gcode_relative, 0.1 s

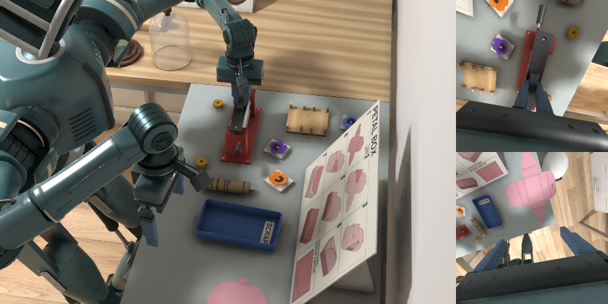R 407 -273 367, 0 0 -100, 0 -100 0, 110. L 364 297 126, 1 0 -100, -99 -14 -1, 15. Base. Camera 765 -936 1305, -23 65 -73, 95 31 -3

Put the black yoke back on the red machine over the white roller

T2 G91 G1 X0.0 Y0.0 Z-3.0 A0.0 B0.0 C0.0 S7.4
